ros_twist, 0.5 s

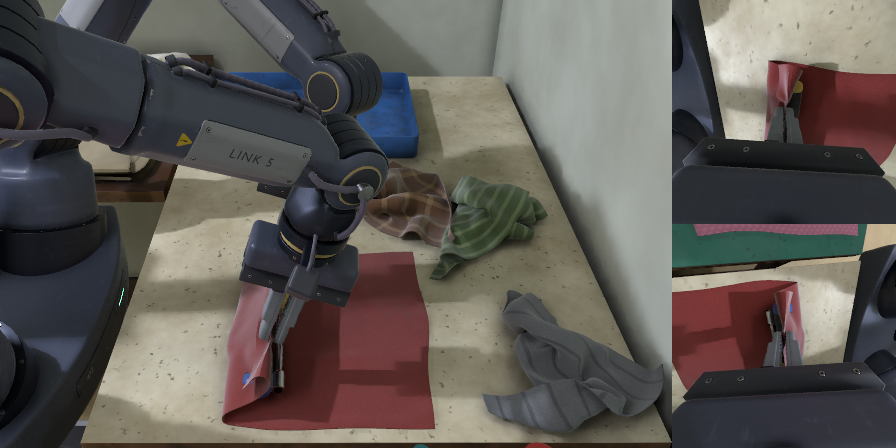R 411 -112 76, -32 0 -95, -95 0 32, 6. L 411 50 76, -33 0 -95, 95 0 -33, 2. Base. Camera 483 -653 611, -1 81 -59, 100 1 0

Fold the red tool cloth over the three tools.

right_twist: {linear: {x: 0.018, y: 0.000, z: -0.011}, angular: {x: 0.00, y: 0.11, z: 0.00}}
right_gripper: {position: 0.005}
left_twist: {linear: {x: 0.018, y: 0.001, z: -0.010}, angular: {x: 0.00, y: 0.10, z: 0.00}}
left_gripper: {position: 0.003}
cmd_vel: {linear: {x: 0.000, y: 0.000}, angular: {z: 0.000}}
